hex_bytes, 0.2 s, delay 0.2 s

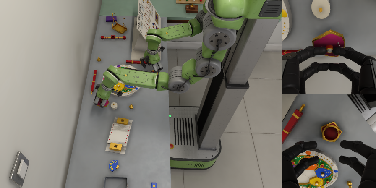R 57 1206 1027, -4 100 -3, 68 1 -74, 44, tips 18 -30 131, 18 30 131, -18 29 131, -18 -29 131. L -229 1192 796, -39 92 5, -13 -1 -99, 10, tips 18 14 130, 18 -12 130, -18 -7 128, -18 6 128. Base. Camera 1269, 0 82 58, 100 0 0

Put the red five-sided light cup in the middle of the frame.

81A80485C800800800A648008008008008008008008008008008008007CD59581B89A7FE95AFFF80080D80D80080080A8007F480C80080080B800800800
